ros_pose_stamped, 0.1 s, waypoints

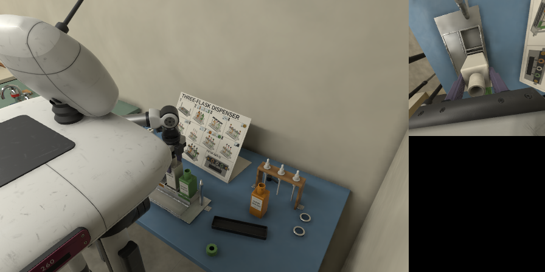R 559 119 146, 0 0 -100, 100 0 0, 51. Base. Camera -49 -482 852, 67 49 -56, 59 -81 -1
pose: {position: {x: 0.5585, y: 0.1188, z: 0.1457}, orientation: {x: -0.708, y: -0.706, z: 0.000, w: 0.000}}
gripper: {position: 0.0514}
base: {forward: 0.0000, left: 0.0000, turn_left: 0.000}

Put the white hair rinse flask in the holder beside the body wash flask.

pose: {position: {x: 0.5597, y: 0.1197, z: 0.1284}, orientation: {x: -0.708, y: -0.706, z: 0.001, w: 0.006}}
gripper: {position: 0.0415}
base: {forward: -0.0001, left: 0.0000, turn_left: 0.000}
